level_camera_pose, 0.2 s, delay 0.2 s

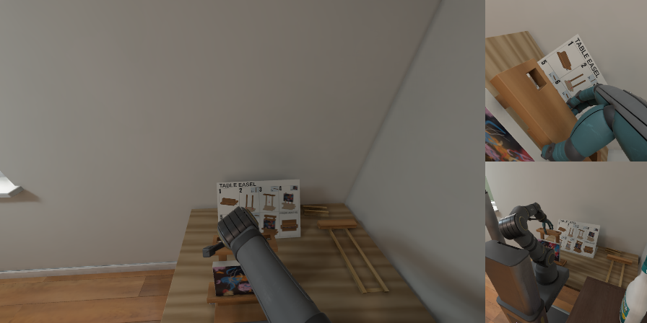R 4 466 280, 17 98 -8, -7 9 99, 53, tips 13 8 105, 18 73 105, 3 74 105. Base. Camera 781, 0 53 85, 100 0 0
R501616320517598492493509599053t500500500i500500500m500500500 B500500500

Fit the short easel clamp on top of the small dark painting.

R501619320517598491493510599038t501521497i500487499m500492499
